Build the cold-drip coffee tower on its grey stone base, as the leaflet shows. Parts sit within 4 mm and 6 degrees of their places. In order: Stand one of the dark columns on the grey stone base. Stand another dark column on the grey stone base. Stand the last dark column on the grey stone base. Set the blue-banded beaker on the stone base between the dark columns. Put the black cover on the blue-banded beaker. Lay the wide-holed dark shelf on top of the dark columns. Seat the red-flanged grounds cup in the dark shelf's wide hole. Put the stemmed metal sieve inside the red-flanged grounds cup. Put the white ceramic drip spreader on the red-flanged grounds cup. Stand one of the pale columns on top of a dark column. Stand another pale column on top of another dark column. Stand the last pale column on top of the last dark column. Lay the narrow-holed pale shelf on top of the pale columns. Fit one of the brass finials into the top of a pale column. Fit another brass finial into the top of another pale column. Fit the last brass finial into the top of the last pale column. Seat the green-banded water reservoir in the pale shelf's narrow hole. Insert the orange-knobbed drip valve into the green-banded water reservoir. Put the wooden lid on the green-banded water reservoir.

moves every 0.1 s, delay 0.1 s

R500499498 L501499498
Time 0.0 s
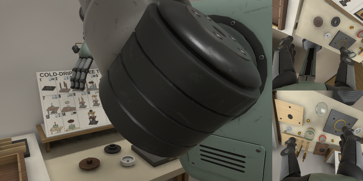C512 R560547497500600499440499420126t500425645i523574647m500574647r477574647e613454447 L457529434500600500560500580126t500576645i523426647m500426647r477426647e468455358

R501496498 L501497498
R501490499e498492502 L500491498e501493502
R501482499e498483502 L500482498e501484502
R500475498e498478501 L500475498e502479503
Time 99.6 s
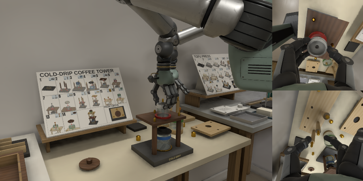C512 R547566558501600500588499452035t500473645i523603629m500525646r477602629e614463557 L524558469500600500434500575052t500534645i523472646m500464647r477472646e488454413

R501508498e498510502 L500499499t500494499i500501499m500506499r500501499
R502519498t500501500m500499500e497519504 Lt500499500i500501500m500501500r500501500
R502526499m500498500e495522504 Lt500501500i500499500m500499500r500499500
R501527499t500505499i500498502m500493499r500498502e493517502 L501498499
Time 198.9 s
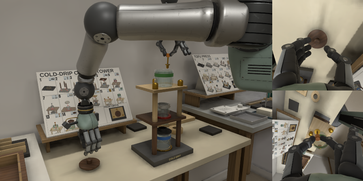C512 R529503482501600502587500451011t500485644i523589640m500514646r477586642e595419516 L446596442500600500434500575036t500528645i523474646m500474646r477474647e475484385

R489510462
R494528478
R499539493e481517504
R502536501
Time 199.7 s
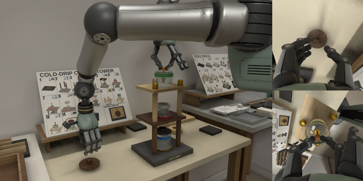C512 R524519469500600501587500452011t500485644i523589640m500514646r477586642e582427514 L446596442500600500434500575036t500528645i523474646m500474646r477474647e475484385

hold
hold
hold
R503499502 L502499501
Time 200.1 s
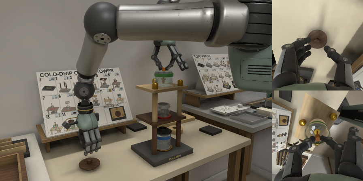C512 R524519469500600501587500452011t500485644i523589640m500514646r477586642e582427514 L446596442500600500434500575036t500528645i523474646m500474646r477474647e475484385

R504499502 L502498501
R503499502 L502498501
hold
hold
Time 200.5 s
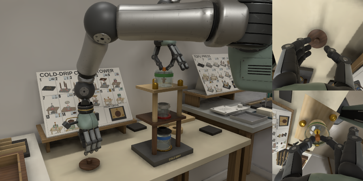C512 R524519469500600501587500452011t500485644i523589640m500514646r477586642e583427515 L446596442500600500434500575036t500528645i523474646m500474646r477474647e475484386

hold
R502500500
R502502499
R502503499
R502502499
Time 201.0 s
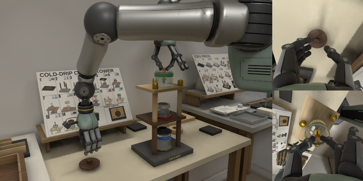C512 R524520469500600501587500452011t500485644i523589640m500514646r477586642e583427515 L446596442500600500434500575036t500528645i523474646m500474646r477474647e475484386

R502502500
R502503500
R502504500
R502505500
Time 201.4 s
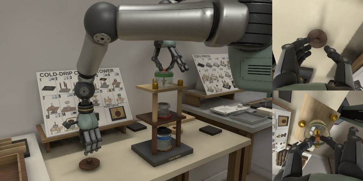C512 R524521469500600501587500452011t500485644i523589640m500514646r477586642e582427515 L446596442500600500434500575036t500528645i523474646m500474646r477474647e475484386

hold
R501501500
hold
hold
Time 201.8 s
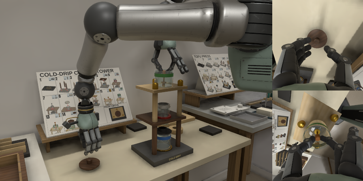C512 R524523469500600501588500452011t500485644i523589640m500513646r477586642e581428515 L446596442500600500434500575036t500528645i523474646m500474646r477474647e475484386

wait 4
R502500499
hold
hold
hold
R502500501500500500500t500504499m500494498
Rt500501500m500499500
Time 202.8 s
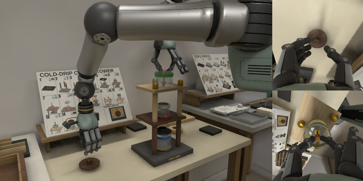C512 R524523469500600501588500452011t500485644i523589640m500513646r477586642e581428515 L446596442500600500434500575036t500528645i523474646m500474646r477474647e475484386

R502499500t500499500m500501500
hold
Rt500499499m500501499
Rm500501500
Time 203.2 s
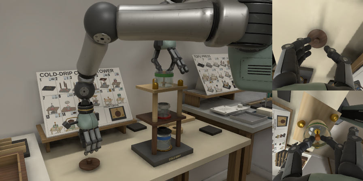C512 R524523469501600501588500452014t500483645i523589640m500515646r477586642e581428515 L446596442500600500434500575036t500528645i523474646m500474646r477474647e475484386

Rm500502500
hold
hold
hold
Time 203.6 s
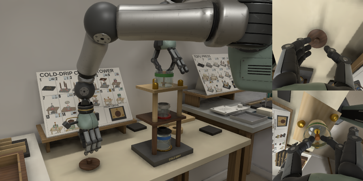C512 R524523469501600501588500452015t500483644i523589640m500515646r477586642e581428515 L446596442500600500434500575036t500528645i523474646m500474646r477474647e475484386

hold
R503488501m500502500 L502507501
R505478506t500498501m500505501 L503516501t500498500i500501500m500501500r500502500
R514482521497501502500t500494501i500505496m500507501r500506496 L503521500t500499500i500501500m500501500r500501500
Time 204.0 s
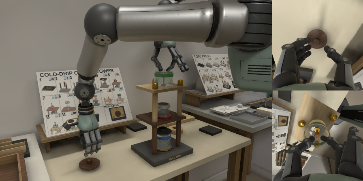C512 R524520469501600501588500452016t500483644i523589640m500516646r477586642e582427515 L446598443500600500434500575035t500527645i523474646m500474646r477474647e475484386

R523492538494502504500t500490501i500507495m500509501r500511492e537503544 L502522500t500495499i500502500m500502500r500502500
R529500548492503504500t500488500i500511492m500510500r500512491e546510552 L502519502t500497500i500502500m500502500r500503500
R530503550492503504500t500487500i500509493m500511500 L502513502t500494500i500505500m500505500r500506500
R529503547493503504500r500507494 L502507500t500492500i500508500m500508500r500508500
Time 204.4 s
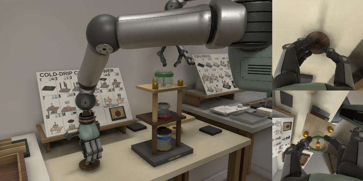C512 R534517485495600492586500449036t500473645i523597634m500526647r477596634e598428530 L446607443500600500434500575030t500524645i523476646m500476646r477477647e476490389

R528503546493503504500i500504496 Lt500490500i500511500m500510500r500510500
R528503545493502504500e555524533 Lt500498500i500501500m500501500r500501500
R528503545493502504500i500503498e555525526 Lt500497498i500499499m500501499r500500499
R528503547493503504500i500502498r500501499e553527520 Lt500494497i500500499m500503498r500501499
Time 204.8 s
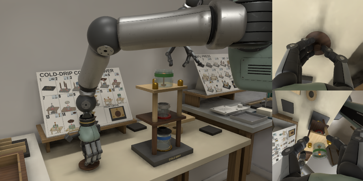C512 R546518504488598482584500445049t500466645i523599632m500532647r477602630e622438547 L446608443500600500434500575021t500519645i523483646m500481647r477484647e476492389

R528504547494503504500i500503497 L501497500t500492497i500502499m500505498r500503499
R527505545494503504500 L501487500
R524508540494503504500 L500475499i500503499m500507498r500503499
R516515526496502502500 L501462499i500502500m500509498
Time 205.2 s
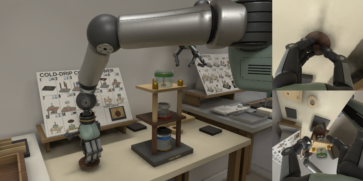C512 R558520524480594472581500442049t500466645i523602629m500533647r477602629e646451553 L446605443500600500434500575019t500516644i523484645m500480647r477486646e476490389

R508519512 L501452499i500502500
R503512502 L500448499
L500446498t500494498r500501500
R500499498 L501445499e504468494
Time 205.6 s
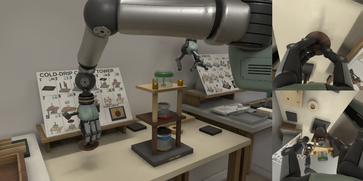C512 R562527529479593470581500441049t500466645i523603629m500533647r477602629e653459555 L446584443500600500434499575018t500516644i523486645m500480647r477488645e475480383

L502444499
L504443501
L508446503
L514448505e508471502
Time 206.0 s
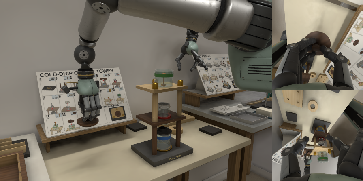C512 R562526529479593470581500441049t500466645i523603629m500533647r477602629e653459555 L448557443500600500434499575018t500516644i523486645m500480647r477488645e478464378

L521449507e512463503
L529453510e514462505
L535459513e514467506
L539465515i500501500m500510497e515469508
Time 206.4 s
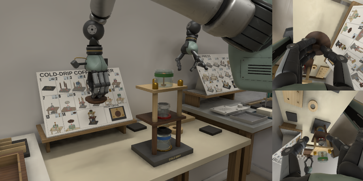C512 R562526529479593470581500441049t500466645i523603629m500533647r477602629e653459555 L458539447499600500434499575018t500516644i523486645m500480647r477488645e482452378

L542469516e514474509
L544471516e514475510
L545472516e516475511
L545473517e515478513
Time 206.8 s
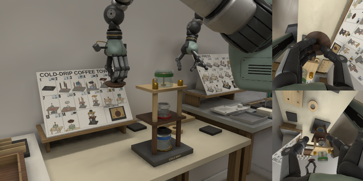C512 R562526529479593470581500441049t500466645i523603629m500533647r477602629e653459555 L476526453499600500434500575018t500516644i523487645m500480647r477488645e489439380

L546473517e518477514
L545472517e521475514
L545472517e519478515
L545472517e516483515
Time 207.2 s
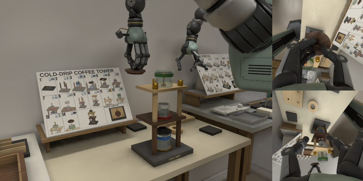C512 R562526529479593470581500441049t500466645i523603629m500533647r477602629e653459555 L496514460499600500434500575018t500516644i523487645m500480647r477488645e497428385

L545472517e516486516
L545473516e523482516
L543477515e526480515
L535497512e513492515
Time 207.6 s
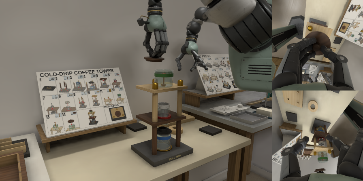C512 R562527529479593470581500441049t500466645i523603629m500533647r477602629e653459555 L516503468499600500434500575018t500516644i523487645m500480647r477488645e506421391

L523520507e496506516
L509528502
L501523500
L499513498
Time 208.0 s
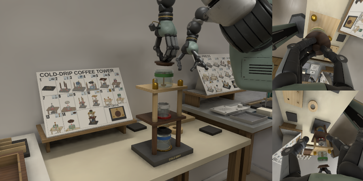C512 R562526529479593470581500441049t500466645i523603629m500533647r477602629e653459555 L524510471499600499434500575018t500516644i523487645m500480647r477488645e508420397

hold
Lt500495499m500511496
hold
hold
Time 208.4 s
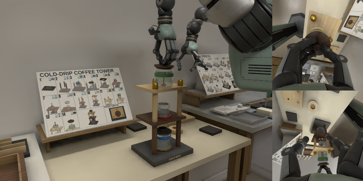C512 R562526529479593470581500441049t500466645i523603629m500533647r477602629e653459555 L524512470500600500434500575018t500516644i523487645m500480647r477488645e506422398

hold
L499500498
R498499497 L498500496
hold
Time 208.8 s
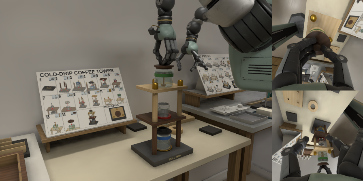C512 R562527529479593470581500441049t500466645i523603629m500533647r477602629e653459555 L524512470500600500434500575018t500517645i523487645m500481646r477488645e506422397

hold
hold
hold
L501500499
L502501499
